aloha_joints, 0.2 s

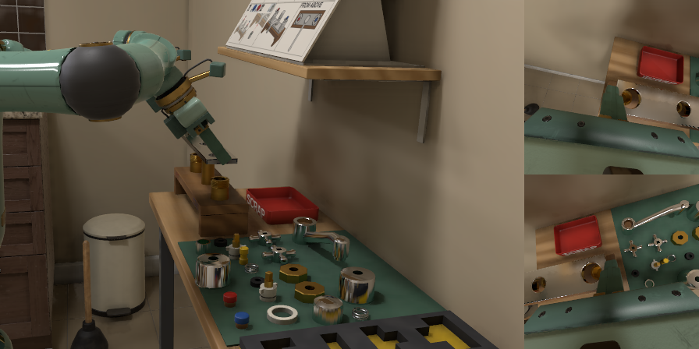R joints 109 49 -91 126 -153 101 49, 547 -187 146, 61 -2 -79, -2 -100 1, 0. L joints 86 25 -66 119 97 -139 -51, 546 90 149, 62 3 -79, 1 -100 -3, 0. Torso joints 227. Base. Camera 298 -1183 385, 30 92 -25, 95 -30 4
[1.510, 0.444, -1.149, 2.082, 1.695, -2.427, -0.897, 0.00, 1.911, 0.848, -1.590, 2.199, -2.669, 1.767, 0.849, 0.00, 0.227, 0.000, 0.000, 0.000]

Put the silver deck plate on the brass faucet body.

[1.478, 0.432, -1.126, 2.075, 1.649, -2.391, -0.941, 0.00, 1.888, 0.835, -1.582, 2.189, -2.678, 1.732, 0.862, 0.00, 0.227, 0.000, 0.000, 0.000]
